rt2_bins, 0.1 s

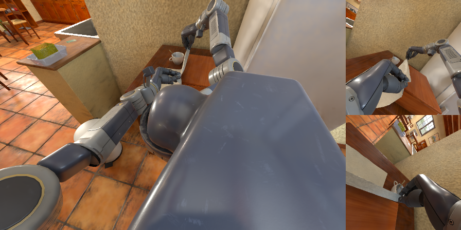R 174 -842 166, 3 -36 -93, 97 -21 11, 0, tips 14 39 126, 19 54 126, 2 49 126, -12 47 122, -28 48 109. L 161 -547 165, -73 -63 -27, -60 78 -17, 0, tips 13 -42 124, 22 -50 126, 4 -52 126, -13 -47 122, -27 -49 110. Camera 52 -80 475, 17 -62 -77, -96 -27 0

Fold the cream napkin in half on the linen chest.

0 128 128 127 128 128 128 255 128 128 128 128 128 128 128 128 128 128 128 128 128 128 128 128 128 128 128 128 128 255 128 128 128 128 128 128 128 128 128 128 128 128 128 128 128
